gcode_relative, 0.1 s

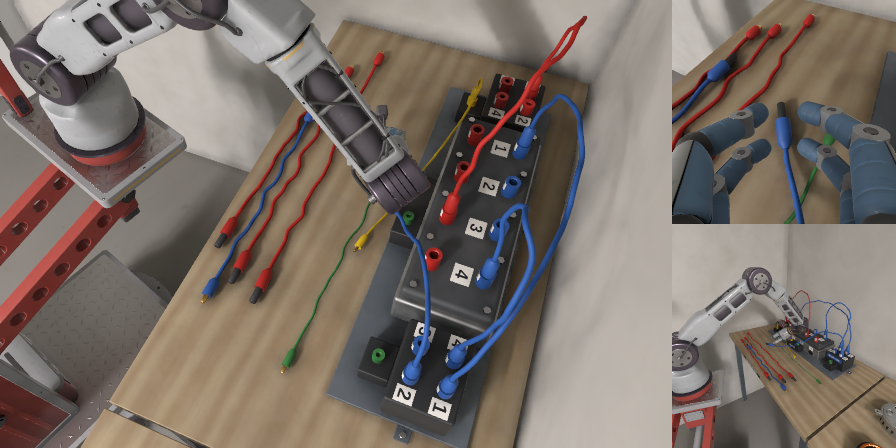R 597 -454 72, 58 57 -59, 72 -70 3, 24, tips 18 -20 147, 18 20 147, -18 20 147, -18 -20 147. Base. Camera 30 -827 852, 41 34 -85, 64 -77 1

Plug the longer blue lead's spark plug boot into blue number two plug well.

G91 G1 X1.4 Y1.1 Z-3.0 A0.8 B-0.4 C-0.4 S24.2
